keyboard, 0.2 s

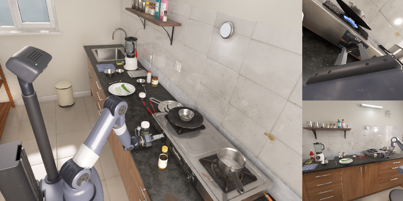R 126 870 961, 92 1 39, 24 -81 -54, 38. Base. Camera 931, 4 53 85, 100 -8 0

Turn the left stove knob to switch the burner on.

> k10 l4 x38
